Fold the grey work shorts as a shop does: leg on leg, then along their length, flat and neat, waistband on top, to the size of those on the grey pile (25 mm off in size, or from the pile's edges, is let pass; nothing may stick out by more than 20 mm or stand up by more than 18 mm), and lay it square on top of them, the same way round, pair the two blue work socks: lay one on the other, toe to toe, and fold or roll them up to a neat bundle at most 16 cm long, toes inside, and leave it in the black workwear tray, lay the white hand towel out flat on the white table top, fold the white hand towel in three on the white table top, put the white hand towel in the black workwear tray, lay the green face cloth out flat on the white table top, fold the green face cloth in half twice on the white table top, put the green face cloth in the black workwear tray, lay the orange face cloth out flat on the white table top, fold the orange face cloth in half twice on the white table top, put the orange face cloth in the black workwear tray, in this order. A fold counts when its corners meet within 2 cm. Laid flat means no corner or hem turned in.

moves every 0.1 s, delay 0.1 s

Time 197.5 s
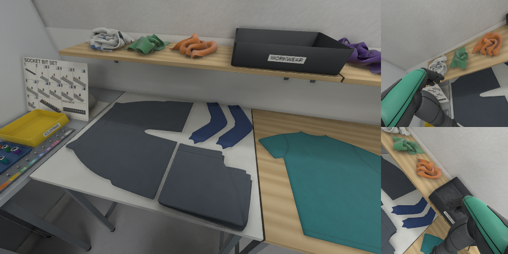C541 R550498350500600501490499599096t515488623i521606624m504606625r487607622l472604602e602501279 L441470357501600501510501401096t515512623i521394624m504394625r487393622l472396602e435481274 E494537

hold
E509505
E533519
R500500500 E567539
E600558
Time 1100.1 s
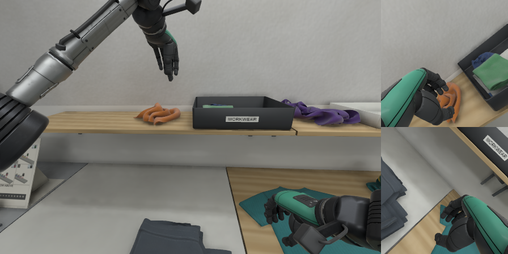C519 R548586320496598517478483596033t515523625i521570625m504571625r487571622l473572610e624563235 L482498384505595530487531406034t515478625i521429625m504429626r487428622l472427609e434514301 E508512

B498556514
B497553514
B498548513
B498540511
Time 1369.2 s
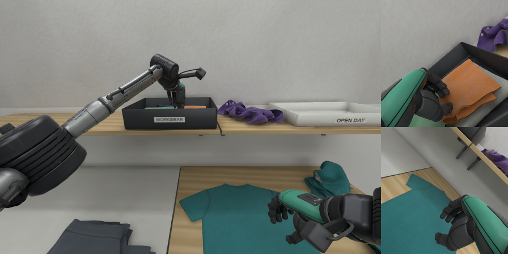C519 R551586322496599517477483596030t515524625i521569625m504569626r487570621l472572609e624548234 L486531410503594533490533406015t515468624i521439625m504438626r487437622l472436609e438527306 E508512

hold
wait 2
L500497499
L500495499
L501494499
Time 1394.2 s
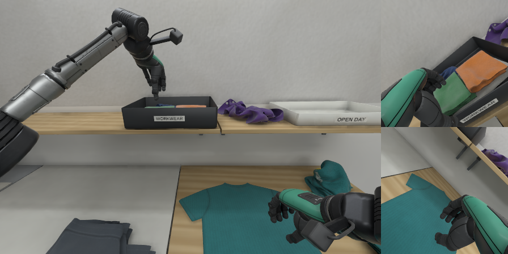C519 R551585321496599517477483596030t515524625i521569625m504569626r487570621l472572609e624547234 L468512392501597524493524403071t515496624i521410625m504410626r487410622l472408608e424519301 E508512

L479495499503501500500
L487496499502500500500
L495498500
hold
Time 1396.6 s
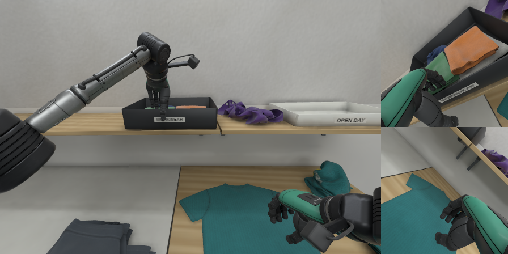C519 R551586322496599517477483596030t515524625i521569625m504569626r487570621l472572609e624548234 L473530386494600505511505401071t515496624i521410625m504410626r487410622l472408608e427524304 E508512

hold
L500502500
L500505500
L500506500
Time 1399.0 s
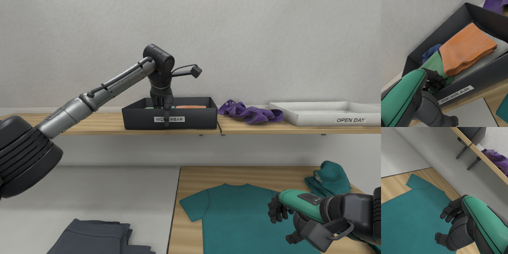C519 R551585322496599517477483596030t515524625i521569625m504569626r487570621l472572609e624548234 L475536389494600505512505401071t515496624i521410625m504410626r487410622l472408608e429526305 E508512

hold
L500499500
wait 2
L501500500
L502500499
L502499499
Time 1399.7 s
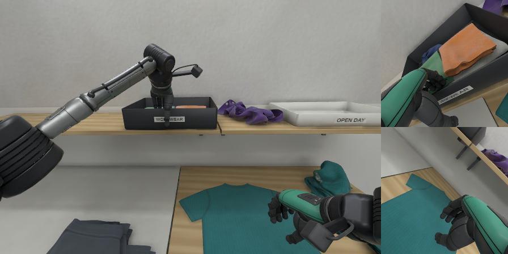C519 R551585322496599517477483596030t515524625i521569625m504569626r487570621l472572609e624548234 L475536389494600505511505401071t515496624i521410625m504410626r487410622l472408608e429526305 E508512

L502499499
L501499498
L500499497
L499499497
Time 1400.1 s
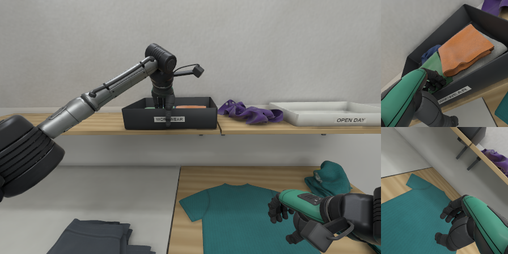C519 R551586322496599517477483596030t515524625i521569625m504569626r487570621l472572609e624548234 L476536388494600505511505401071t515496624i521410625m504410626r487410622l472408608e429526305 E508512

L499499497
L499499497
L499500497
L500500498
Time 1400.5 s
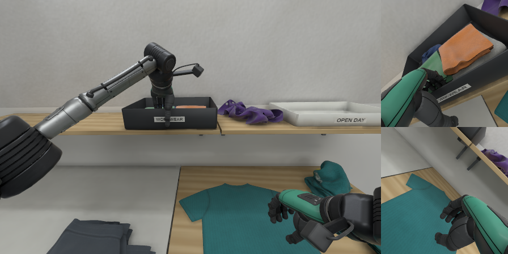C519 R551585322496599517477483596030t515524625i521569625m504569626r487570621l472572609e624548234 L476536387494600505512505401071t515496624i521410625m504410626r487410622l472408608e428526305 E508512

hold
hold
L497496499
L495492498
L495491498
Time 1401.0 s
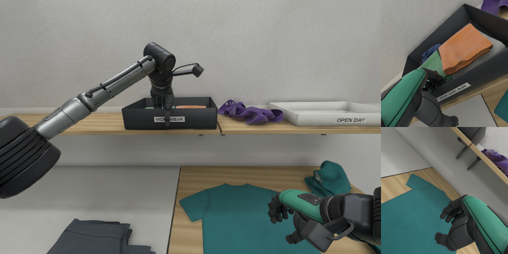C519 R551586322496599517477483596030t515524625i521569625m504569626r487570621l472572609e624548234 L475535386494600505511505401071t515496624i521410625m504410626r487410622l472408608e428526304 E508512

L495491499
L493490499
L492489499500501501500
L492489500
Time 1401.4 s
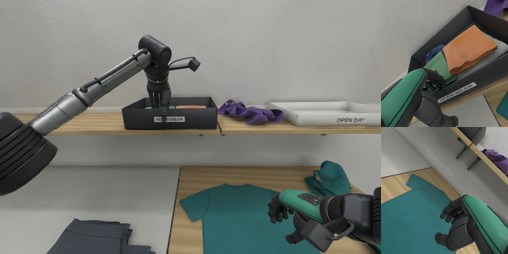C519 R551586322496599517477483596030t515524625i521569625m504569626r487570621l472572609e624548234 L473531386494600505511505401071t515496624i521410625m504410626r487410622l472408608e427525304 E508512

L493490500
L496494500
hold
hold
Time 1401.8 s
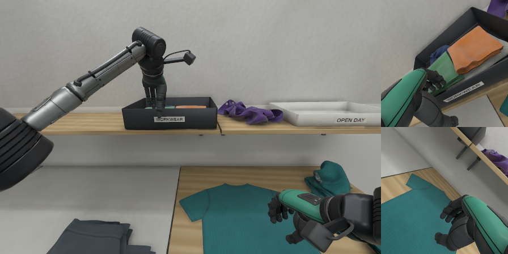C519 R551585322496599517477483596030t515524625i521569625m504569626r487570621l472572609e624548234 L470528386494600505511505401071t515496624i521410625m504410626r487410622l472408608e427523303 E508512

Rt500499500i500501500m500501500r500501500l500502500 L499496500
L499492499501500499500
Rt500497500i500503500m500503500r500503500l500503500 L499491499502501499500e495494496
Rt500498500i500501500m500501500r500501500l500501500 L498491499502501499500e494495496
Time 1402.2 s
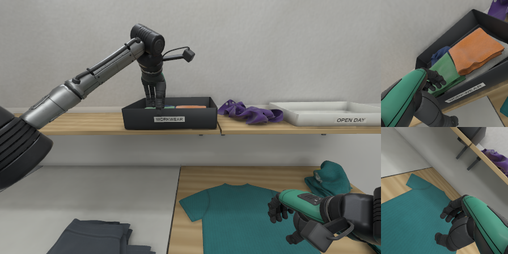C519 R551586322496599517477483596032t515524625i521570625m504570626r487571621l472573609e624548234 L470525386495600506510506401071t515496624i521410625m504410626r487410622l472408608e427522303 E508512

Rt500496500i500504500m500504500r500504500l500503500 L498491499502501499500
Rt500498500i500501500m500501500r500501500l500501500 L498491499502501499500
Rt500496500i500504500m500504500r500504500l500504500 L499492499502501500500
Rt500499500i500501500m500501500r500501500l500501500 L499491499502501500500
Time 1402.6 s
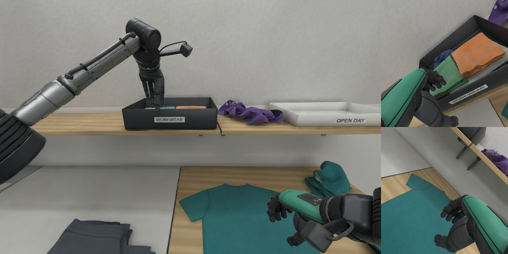C519 R551586322496599517477483596038t515520625i521573625m504573626r487574621l472576609e624548234 L469522386496600509509509401071t515496624i521410625m504410626r487410622l472408608e425521302 E508512

Rt500496500i500504500m500504500r500504500l500504500 L498491499502501499500
Rt501499500i500501500m500501500r500501500l500501500 L498491499502501499500
Rt501495500i500504500m500504500r500504500l500504500 L498491500502501499500
Rr500503500 L498491499502502499500t500502500i500498500m500498500r501499500l500498499
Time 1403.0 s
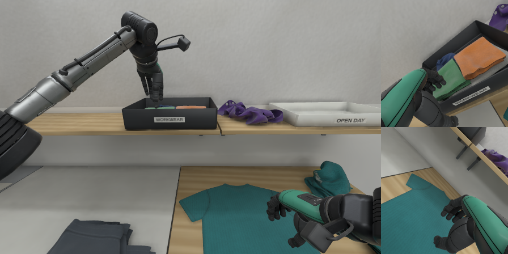C519 R551586322496599517477483596044t515518625i521576625m504576626r487577622l472579609e624548234 L469518385497599512507512401071t515496624i521410625m504410626r487410622l472408608e424520302 E508512

L496489493503503499500
L494486486504503499500t500502500i500498500m500498500r500498500
L493485483505503499500t500502500i500498500m500498500r500498500l500497499
L493485484505504500500t500503500i500498500m500498500r500497500l499495498
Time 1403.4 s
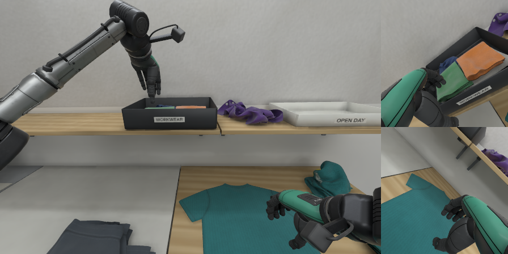C519 R551586322496599517477483596050t515514625i521579625m504579626r487579621l472581609e624548234 L467513382499598517504517402075t515498624i521408625m504408626r488408622l473409609e420520300 E508512

L493486484504504500500i500498500m500498500
L494487485504504499500r500498500
L496492491
hold
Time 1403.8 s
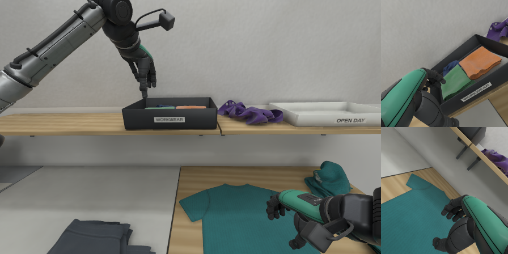C519 R551586322496599517477483596050t515514625i521579625m504579626r487579621l472581609e624548234 L464507376501597524498524403079t515501624i521406625m504406626r488406622l473407608e413520298 E508512

L500499500
hold
Rt500499500i500502500m500502500r500502500l500502500 L499500498t500501500i500499500m500498500r500499500l500497499
Rt500497500i500504500m500503500r500503500l500504500 L492501489501502500500
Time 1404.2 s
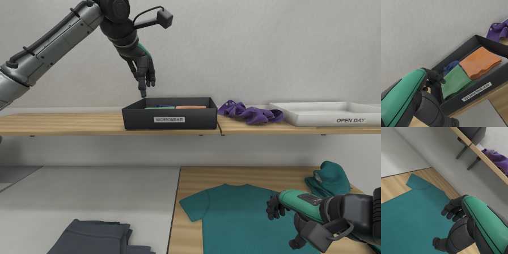C519 R551586322496599517477483596050t515514625i521579625m504579626r487579621l472581609e624548234 L464507375501597524498524403080t515501624i521406625m504406626r488405622l473407608e412520298 E508512

Rt500499500i500502500m500502500r500502500l500502500 L485503479502503500500t500502500i500498500m500498500r500498500l500496498
Rt500495500i500505500m500505500r500505500l501502500 L481503475503503500500t500501500
Rt500498500i500502500m500502500r500502500l500502500 L481503475502503500500t500502500i500498500m500498500r500498500e472507484
Rt500493500i500506500m500506500r500506500l500506500 L482503475502503500500l499497499
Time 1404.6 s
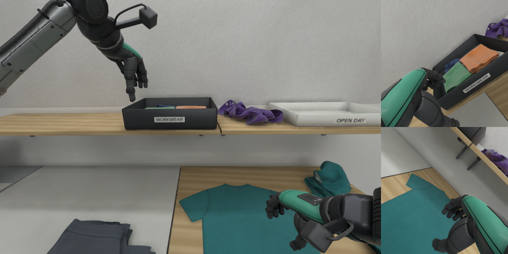C519 R551586322496599517477483596057t515511625i521583625m504583626r487584622l472585609e624548234 L458508367501596528494528404084t515503624i521404625m504404626r488403622l473405607e404524294 E508512

Rt500497500i500502500m500502500r500502500l500503500 L483503474502503499500t500502500i500498500m500498500r500498500l499496498
Rt500493500i499507500m500507500r500507500l500506499 L483504475502503499500
Rt500497500i499503500m500503500r500503500l500502499 L482504475502503500500t500502500i500498500m500498499r500498500l500497499
Rt500493500i500507500m500507500r500507500l500506498 L481503475502503500500t500501500
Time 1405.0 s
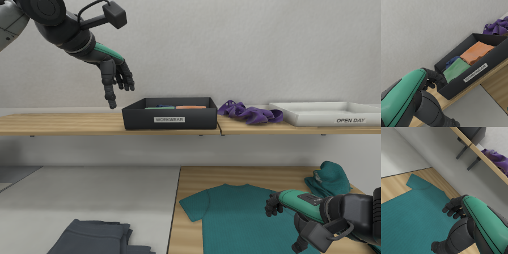C519 R551586322496599517477483596069t515505625i521589626m504589626r487589622l472592608e624548234 L450510356503595532490532406088t515505624i521402625m504402626r488401622l473404606e392528286 E508512

L483503476501503500500m500499500
L490502485
L497500496500500500500
hold
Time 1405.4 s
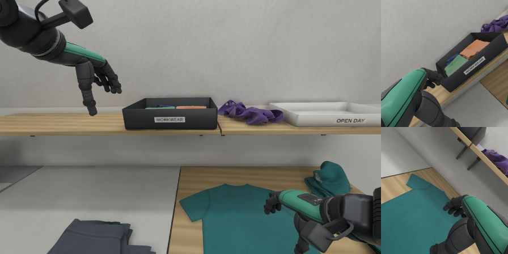C519 R551586322496599517477483596079t515500625i521594626m504594626r487594622l472595607e624548235 L445511348504594534487534407090t515506624i521401625m504401625r488400622l473401605e385531278 E508512

hold
hold
L499500499
E508508
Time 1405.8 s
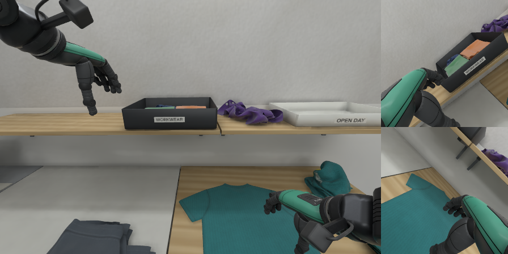C519 R551586322496599517477483596080t515499625i521594626m504594626r487594622l472595607e624548234 L445511348504594534488534407090t515506624i521401625m504401625r488400622l473401605e384531278 E508512

E531532
E561565
E589595
E603609
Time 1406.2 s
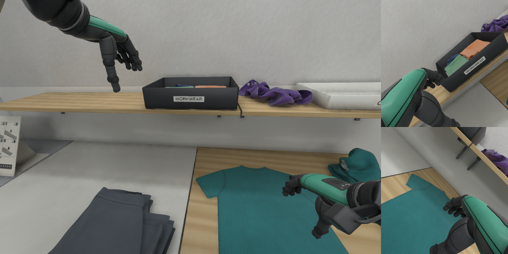C528 R565583313499599517492483598080t515499625i521594626m504594626r487594622l472595607e623545215 L463508356509594533473534410090t515506624i521401625m504401626r488400622l473401605e393528296 E517521

E599605
E576581
hold
hold
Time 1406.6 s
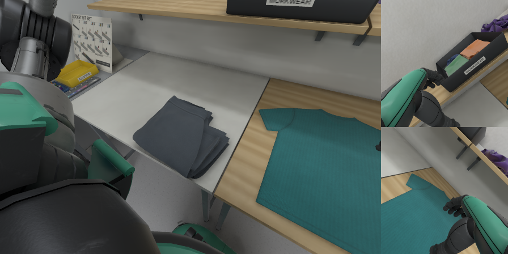C550 R592576284505599516531483594080t515499625i521594626m504594626r487594622l472595607e608538172 L516501363521594526440534427090t515506624i521401625m504401625r488400622l473401605e427521335 E540546

hold
hold
hold
hold
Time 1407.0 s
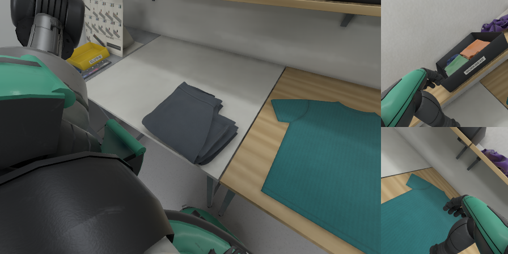C553 R594575281506599516535483592080t515499625i521594626m504594626r487594622l472595607e605537168 L521500363522594526438534430090t515506624i521401625m504401625r488400622l473401605e432521338 E542548

hold
hold
hold
hold
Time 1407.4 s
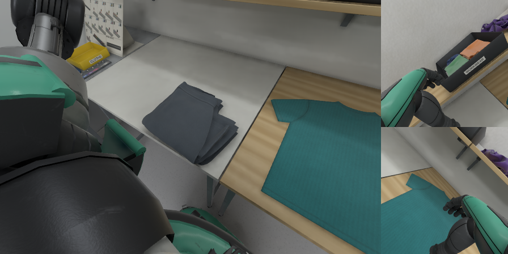C553 R594575281506599516535483592080t515499625i521594626m504594626r487594622l472595607e605537168 L521500363522594526437534430090t515506624i521401625m504401626r488400622l473401605e432521338 E542548

hold
hold
hold
hold
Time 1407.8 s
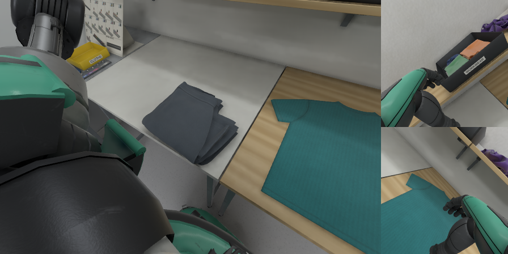C553 R594575281506599516535483592080t515499625i521594626m504594626r487594622l472595607e605537168 L521500363522594526437534430090t515506624i521401625m504401625r488400622l473401605e432521338 E542548

done
